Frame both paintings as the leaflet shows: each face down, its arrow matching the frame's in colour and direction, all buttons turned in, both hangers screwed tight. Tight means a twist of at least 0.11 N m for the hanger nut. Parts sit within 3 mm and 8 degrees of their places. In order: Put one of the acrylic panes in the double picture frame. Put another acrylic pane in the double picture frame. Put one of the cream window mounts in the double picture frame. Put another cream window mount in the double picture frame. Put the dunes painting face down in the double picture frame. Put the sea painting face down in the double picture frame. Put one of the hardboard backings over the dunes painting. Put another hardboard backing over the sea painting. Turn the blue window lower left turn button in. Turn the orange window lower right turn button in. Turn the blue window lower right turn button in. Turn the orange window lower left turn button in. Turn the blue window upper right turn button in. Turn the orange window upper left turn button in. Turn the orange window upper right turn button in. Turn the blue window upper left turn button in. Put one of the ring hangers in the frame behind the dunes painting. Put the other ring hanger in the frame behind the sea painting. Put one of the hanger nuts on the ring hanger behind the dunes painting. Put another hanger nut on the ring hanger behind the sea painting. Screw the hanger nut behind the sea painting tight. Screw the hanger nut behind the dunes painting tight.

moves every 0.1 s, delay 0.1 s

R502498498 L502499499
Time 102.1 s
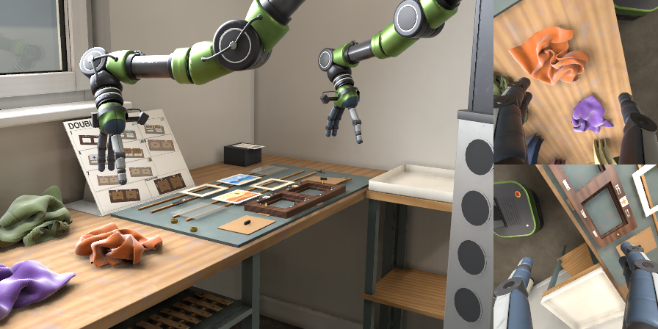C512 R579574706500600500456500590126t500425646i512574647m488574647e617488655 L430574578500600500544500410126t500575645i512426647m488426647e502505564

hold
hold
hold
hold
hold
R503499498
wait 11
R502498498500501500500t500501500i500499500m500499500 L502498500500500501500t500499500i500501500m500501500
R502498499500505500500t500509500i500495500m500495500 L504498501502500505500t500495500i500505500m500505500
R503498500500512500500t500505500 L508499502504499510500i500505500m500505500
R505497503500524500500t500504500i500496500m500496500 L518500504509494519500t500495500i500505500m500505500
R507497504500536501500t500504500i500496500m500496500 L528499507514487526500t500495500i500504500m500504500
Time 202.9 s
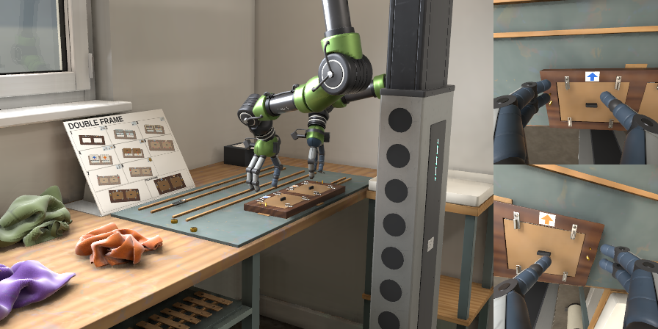C512 R561609741500600505535495594067t500456643i512542644m488540642e635521713 L514609690495600496561506579069t500544643i512458644m488456645e563523621

R517504580499531501500t500511490i500489491m500490493 L427502504503447501500t500489491i500511491m500511489
R518505580499531501500t500511495i500490496m500490498 L427503504503447501500t500489495i500510496m500511494
R518507579498531501500t500510498i500491498m500488499 L428505504503447501500t500490498i500509498m500510498
R518509579498531502500t500508499i500494499m500495499 L429507504503446501500t500494499i500506499m500511499
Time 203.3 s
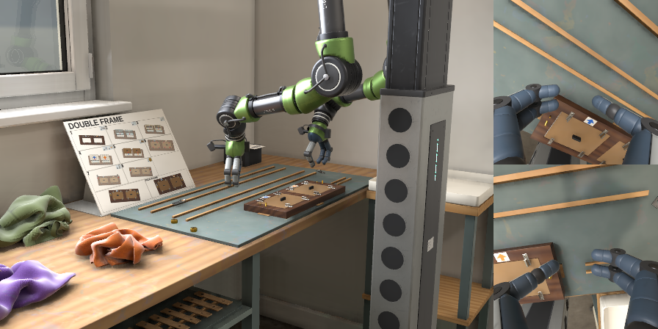C512 R566610766499600502564499577039t500471630i512528631m488527631e621523711 L491610691498600497508503600040t500529630i512472631m488471631e559525630

R518511579498531502500t500505500i500495500m500495500 L429509504503446501500t500495500i500505500m500505500
R518513577499530501500t500505500i500495500m500497500 L429510504503447501500t500495500i500505500m500505500
R516512570499527501500t500501500i500499500m500498500 L434510504503451501500t500499500i500501500m500501500
R514511560499523501500t500504498i500497499m500497499 L441509504503457502500t500497499i500502499m500503499
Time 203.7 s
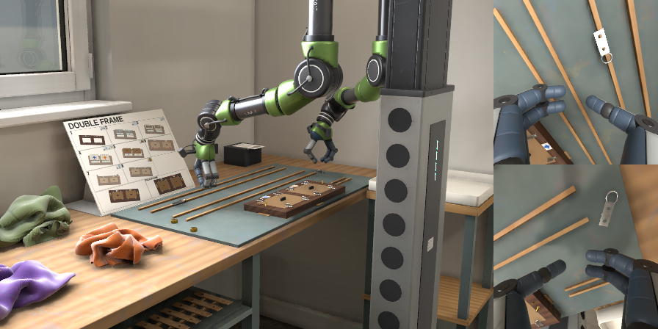C512 R571613790497600499586503551023t500479629i512520631m488519631e611526723 L469613692500600499451501587024t500521629i512479631m488480631e548526637

R510509543499517501500t500501500i500499500m500499500 L456507504502468502500t500499500i500501500m500501500
R507507527500511500500t500503499i500497499m500498499 L470505503501478502500t500496498i500503499m500503499
R504505514t500499501i500500501m500500501 L484502501501488501500t500499500i500502500m500501500
Rt500500501i500499501 Lt500498500m500502500
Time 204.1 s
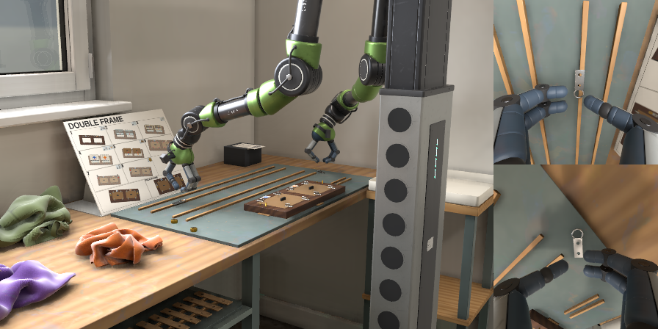C512 R574617807496600498595504531019t500482629i512518630m488517630e608526736 L453615694499600501421499561020t500519629i512481630m488482630e537525644

Lt500501501m500499500
R501499500500501500500i500499500
L500500500
hold
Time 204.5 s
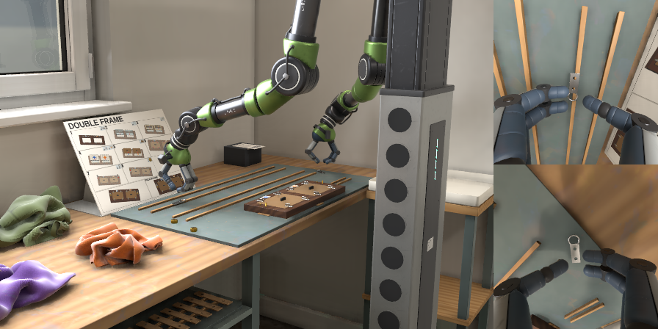C512 R575618808496600499596504529018t500482630i512517631m488517631e608525737 L451616694499600502418498557018t500518629i512483630m488483630e535525644

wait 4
L501499499
R501500498 L501499498
hold
R501499498
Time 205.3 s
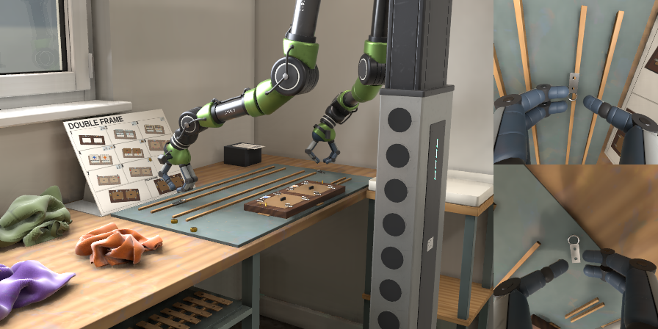C512 R575618808496600499596504529018t500482630i512517631m488517631e608526737 L451616694498600501418498557019t500519629i512483630m488482630e535525644

hold
hold
hold
R500506498
R499512497500499500500
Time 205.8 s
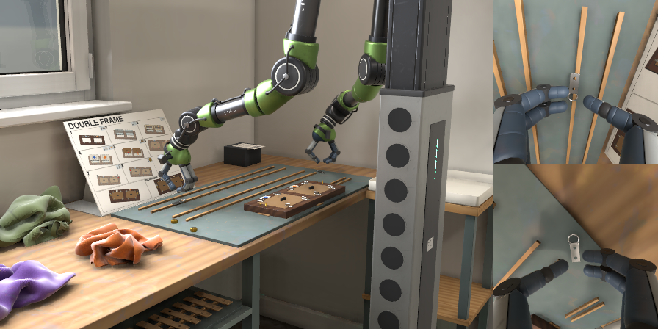C512 R575618808496600499596504529018t500482630i512517631m488517631e608526737 L451616693499600501418498557019t500519629i512483630m488482630e535525644

R499518496
R499520496
R500519497
R500516498
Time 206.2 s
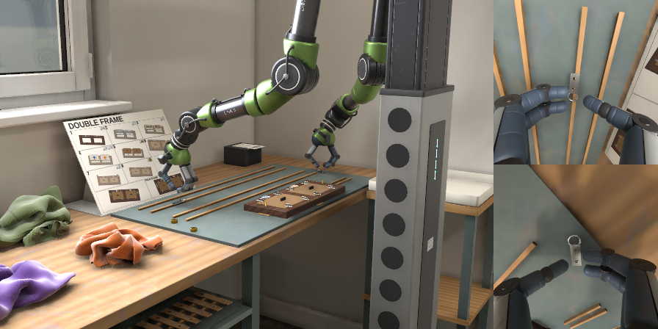C512 R575622807496600498596504529018t500482630i512517631m488517631e608525739 L451616693499600501418498557019t500519629i512483630m488482630e535525644

R501510499
hold
R501502499
Rt500504500i500496500m500495500
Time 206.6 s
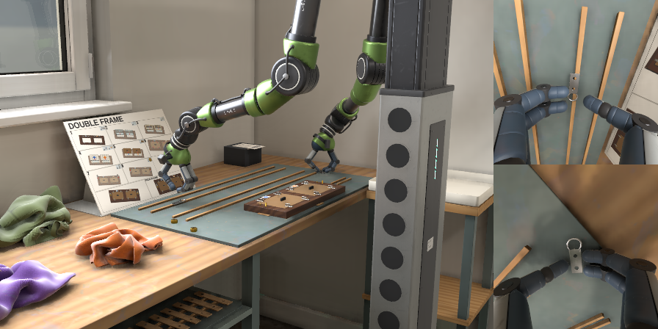C512 R574626807496600499596504529018t500482629i512517631m488517631e607525741 L451616693499600501418498557019t500519629i512483630m488482630e535525644

Rt500505500i500495500
Ri500495500m500495500
Rt500504500i500495500m500495500
Rt500504501i500495500m500495500
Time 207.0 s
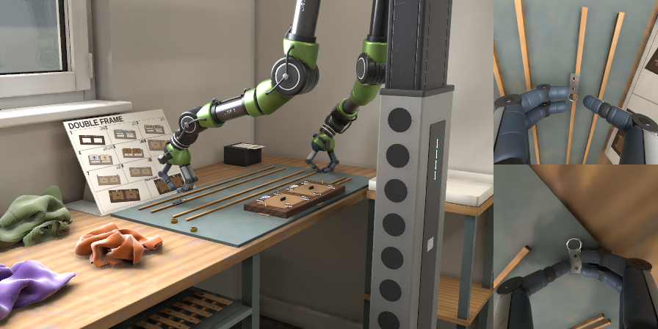C512 R574626807496600499596504529010t500486629i512513630m488513631e607525741 L451616693499600502418498557019t500519629i512483630m488482630e535525644

Rt500504501i500495500m500495500
Rt500499500i500499499m500499499
Rt500502498i500498498m500498498
Rt500505496i500496497m500496497
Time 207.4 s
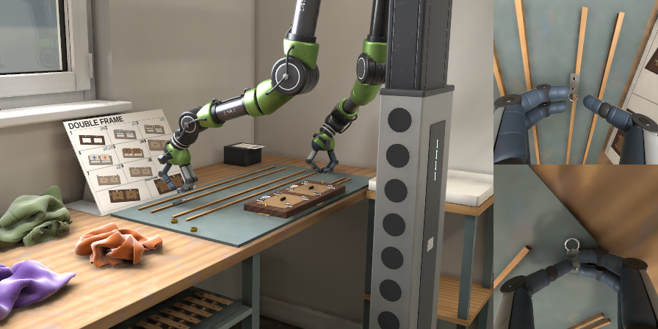C512 R574626807496600499596504529006t500487630i512511632m488511632e607525741 L451616693499600502418498557019t500519629i512483630m488482630e535525644

Rt500506497
Rm500495498
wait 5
R501499498 L500506499t500504500i500495500m500496500
R501496498 L499512498
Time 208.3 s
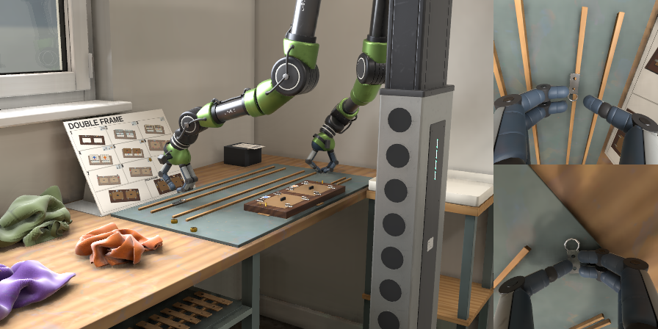C512 R574626807496600499596504529006t500487629i512511630m488511630e607525741 L451616693499600501418498557019t500519629i512483630m488482630e535525644

R501493498 L499518497t500504500
R500488499 L499520497500501500500
R500483499 L500519497
R496477499500499500500 L500516498t500496500i500504500m500504500
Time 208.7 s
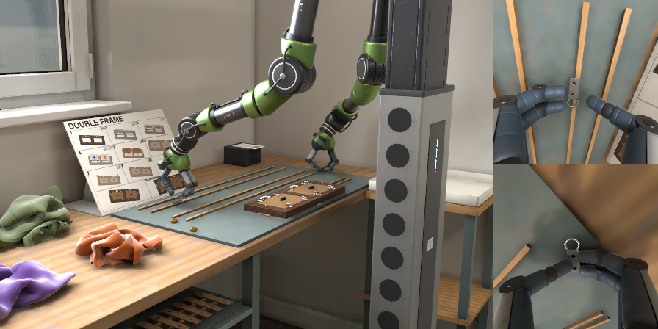C512 R575625807496600498596504529006t500487629i512511631m488511631e608525740 L450621693499600501418498557028t500523629i512478630m488478630e533525645

R484472496500496500500 L501511498t500495500
R469470492500492501500 Li500504500m500505500
R452473484500486501500 Lt500495500i500504500m500505500
R441479474500481501500 Lt500495500i500504500m500505500
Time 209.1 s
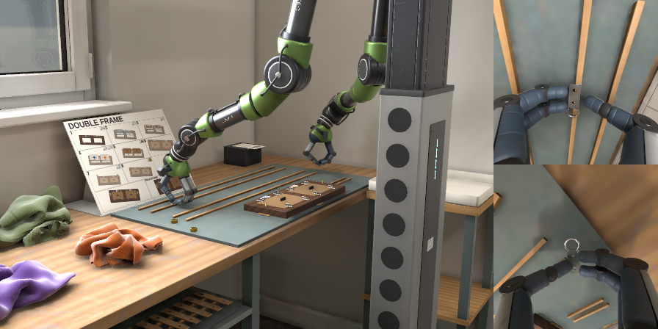C512 R570617806496600499594504533006t500487629i512511631m488511631e608526736 L450625692499600501418498558020t500519629i512481630m488482630e530524647

R445486456499477501500 Lt500495500i500504500m500505500
R457492439499476501500 Lt500495500i500504500m500505500
R480498425499476502500 Lt500495500i500504500m500500501
R501502418499478502500 Lt500500501i500500501m500501500
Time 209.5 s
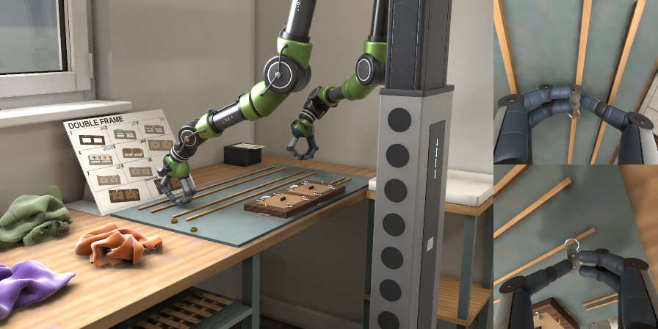C512 R553612795497600498585504553006t500487629i512511631m488511631e607526733 L450625693499600501418498558011t500514629i512486630m488486631e530524647

R518505417499481502500 Lt500499499i500502499m500503498
R529507418499484501500 Lt500497497i500504497m500505497
R536508421499486501500 Lt500494496i500505497m500506497
R540509425499487501500
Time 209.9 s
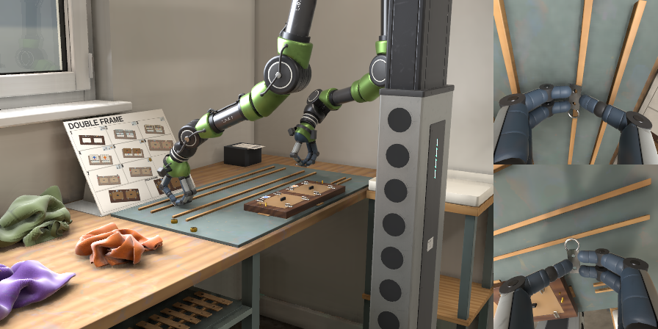C512 R555613769496600496571505570006t500487629i512511631m488511631e617525719 L450625692499600501418498558009t500513629i512486631m488486631e531524647

R540509432499489501500 Lm500506497
R536508440499490500500 Li500505497
R527507455499493500500 Lt500497499m500507496
R518507470499495500500
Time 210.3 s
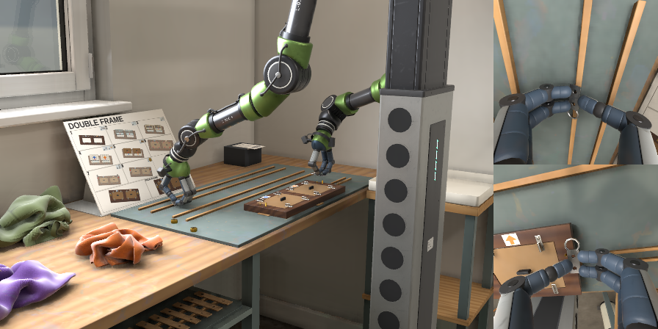C512 R567616746496600495561506579006t500487629i512511631m488511631e630521705 L450625692499600501418498558008t500511628i512486631m488486631e530524647

R510505485
hold
hold
hold
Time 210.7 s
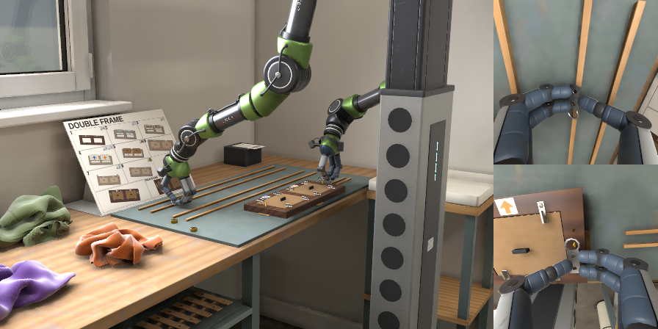C512 R572617739496600494557507582006t500487629i512511631m488511631e634519702 L450625692499600501418498558008t500511628i512486631m488486631e530524647

hold
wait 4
L500499501
hold
R501500500 Lt500498500i500506496
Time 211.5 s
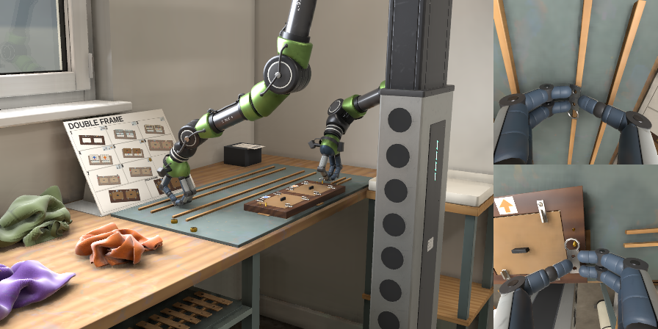C512 R572618739496600494557507582006t500487629i512511631m488511631e634519702 L450625692499600501418498558008t500511628i512486631m488486631e530524647

hold
hold
R497500503 L500499500498500498500t500498499i500503498m500504498
R493500506 L498499501496500495500t500499499i500500501m500500501
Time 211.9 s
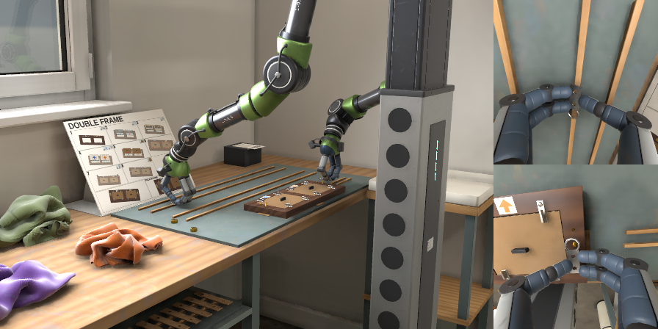C512 R572618739496600494557507582006t500487629i512511631m488511631e634519702 L450625693499600501418498558009t500512629i512486631m488487631e530524647

R488500510 Lt500501499i500498500m500498500
R486500513500501500500 L499499501t500503500i500497500m500497500
R487500512 Li500497499m500497499
R489499510 Li500498500
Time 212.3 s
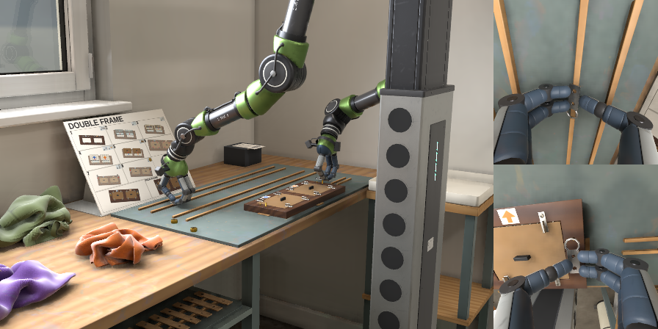C512 R569618741496600494558507581006t500487629i512511631m488511631e632520705 L450625693503600498418503558011t500513628i512484631m488485632e527523649

R493499506 Lt500501500
Lm500499500
R499501501 Lt500502500
R500502500
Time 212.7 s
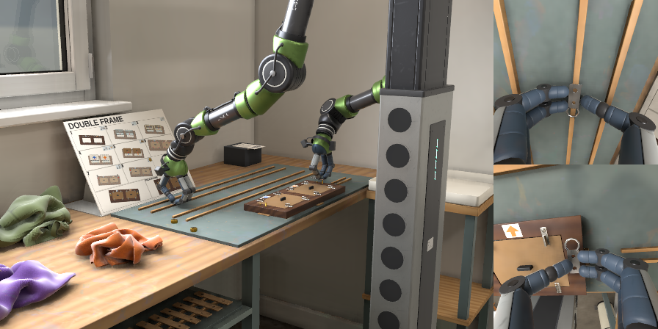C512 R566618744496600494558507581006t500487629i512511631m488511631e630521707 L450625693503600498418504558015t500515629i512483631m488483631e527523649

R500504500 Lt500502501m500501500
R500505500 Li500501500
R501505500
R501506500
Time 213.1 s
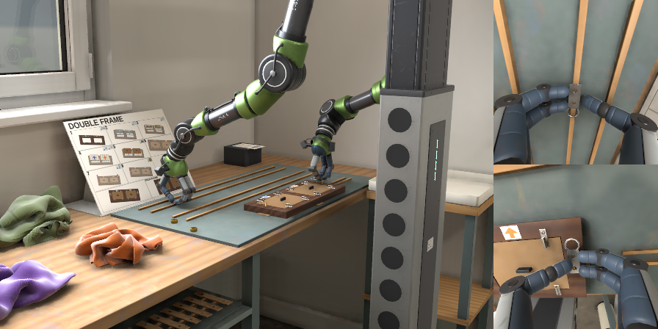C512 R565619744496600494558507581006t500487629i512511631m488511631e630521708 L450625693503600498418504558017t500517629i512483631m488483631e527523649

R501506500
R501506500
R501504500
hold
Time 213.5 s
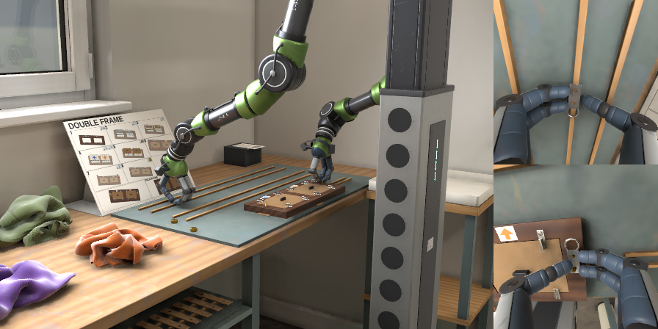C512 R565621744496600494558507581006t500487629i512511630m488511631e629522708 L450625693503600498418504558017t500517629i512484631m488483631e527523649

hold
hold
Rt500503498i500498499m500498499 Lt500495500i500505500m500506500
Rt500501500i500499500m500499500 L502499499
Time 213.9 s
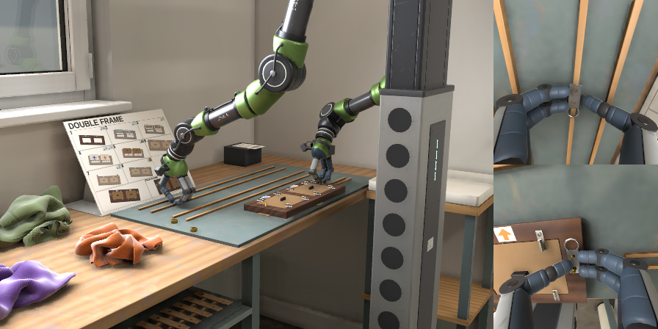C512 R565621744496600494558507581006t500487629i512511630m488511631e629522709 L450625693503600498418504558017t500517629i512484631m488484631e527523649

Rt500498500i500502500m500502500 Lt500495500i500505500
Rt500497500i500503500m500503500 Li500505500
R501498500t500495500i500505500m500505500 Lt500498499i500501499m500502499
R501495499t500494500i500507500m500508500 Lt500497498i500502498m500503498
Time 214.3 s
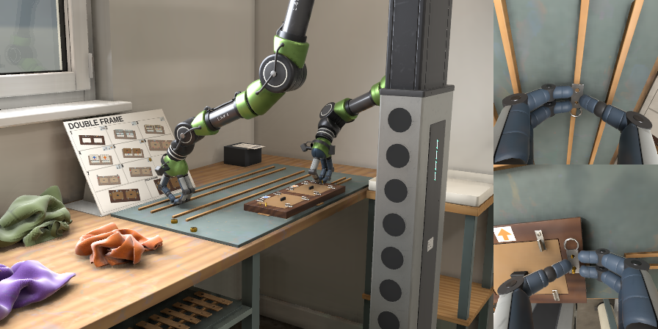C512 R566621744496600494558507581010t500485629i512512630m488512630e629522709 L450624693503600498418504558007t500513630i512488631m488489631e528524648

R500491499t500496500
R500489499m500504500 Lt500496498i500503499m500504499
R501491500m500501500 Lm500504499
R501494499 Lt500495497i500504498m500505498
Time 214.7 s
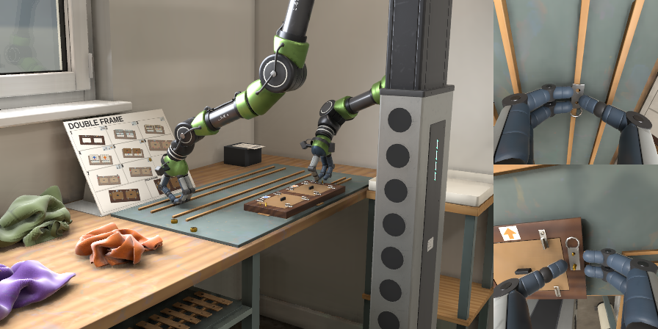C512 R565619744496600494558507581021t500480629i512518630m488519630e629522708 L450625693503600498418504558007t500512629i512488631m488489631e528524648

hold
hold
hold
R501500500 L501499500
L501497500
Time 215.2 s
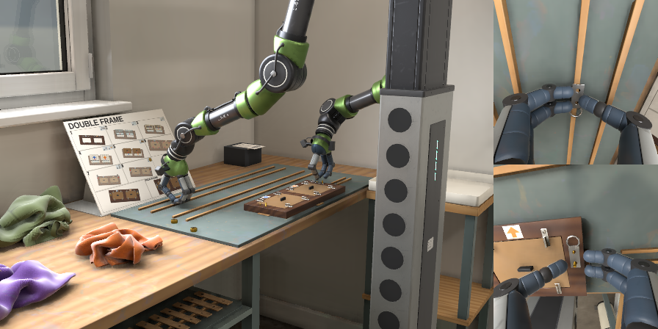C512 R565618744496600494558507581021t500480629i512518630m488519630e630521707 L450625693503600498418504558007t500512629i512489631m488489631e528524648

L501495500
L500493499
L500492499
L500489499
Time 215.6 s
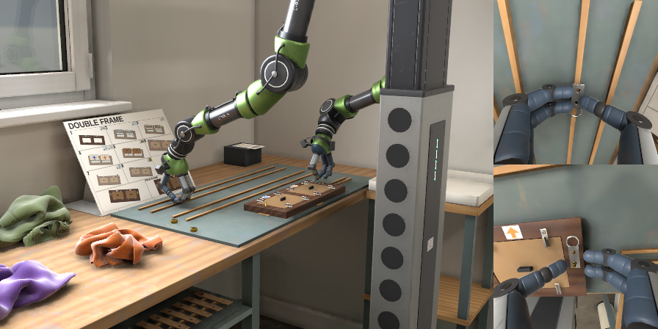C512 R565618744496600494558507581021t500480629i512518630m488519630e630521707 L450623693503600498418504558007t500512629i512489631m488489631e528524648

L501485500500502500500
L503481499500505499500
L508480498500514499500
L513481496500525498500
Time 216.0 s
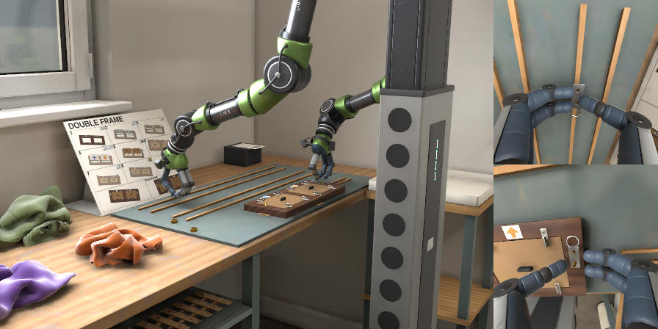C512 R565618744496600494558507581021t500480629i512518630m488519630e630521707 L450619693504600498420504560007t500512629i512489631m488489631e530524647

L519486495500538497500
L523490494501549496500
L526494494502557496500
L528495493502562495500
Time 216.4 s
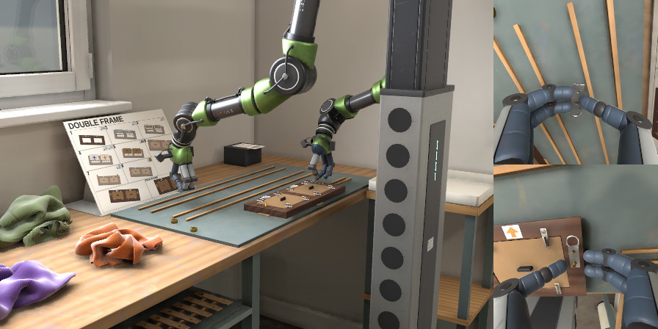C512 R566618744496600494558507581021t500480629i512518630m488519630e630521707 L456614691506600495451507587006t500512629i512489630m488489631e534525644

L530496493502565495500
L530496493502566494500
L531497493502566494500
L531497492501566494500
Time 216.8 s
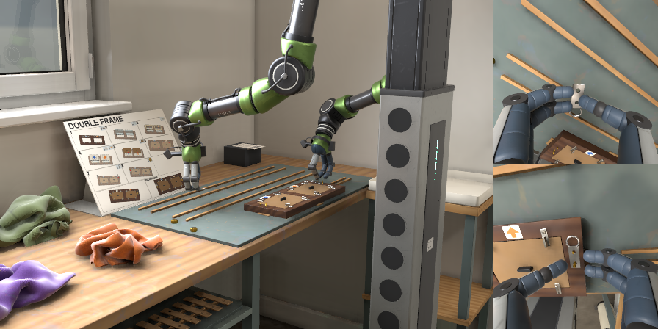C512 R565618744496600494558507581021t500480629i512518630m488519630e630521707 L465613689506600492520507598006t500512629i512489630m488489631e533525644

L532498492501566494500
L532498491501566494500
L532499491500566494500
L532499491500566495500
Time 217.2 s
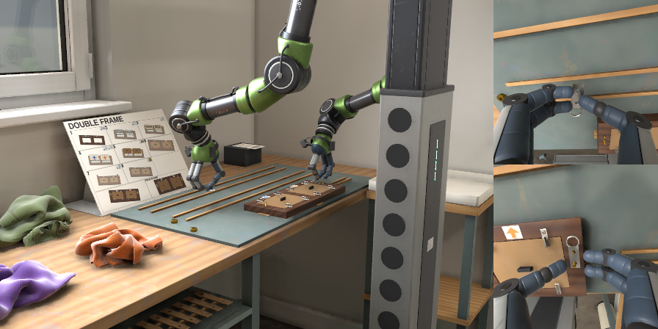C512 R565618744496600494558507581021t500480629i512518630m488519630e630521707 L475613686504599490580503560006t500512629i512489630m488489631e531524646

L533500491501565500500t500494497m500506497
L533500491502564505500
L533501490503564507500
L532501490503565506500
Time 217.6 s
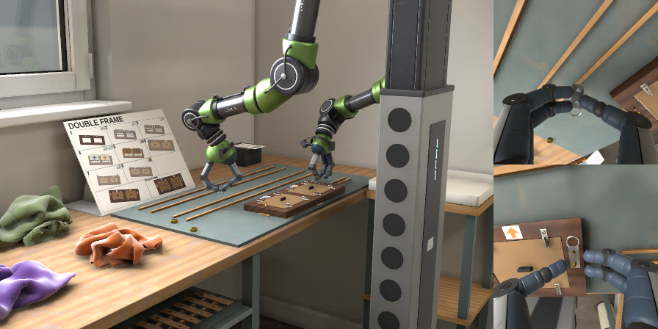C512 R565618744496600494558507581021t500480629i512518630m488519630e630521707 L485613684495599491600504493006t500512629i512489630m488489631e535525645

L531501490501565503500
L530502491498565500500
L530502491494565496500
L530503492491565493500
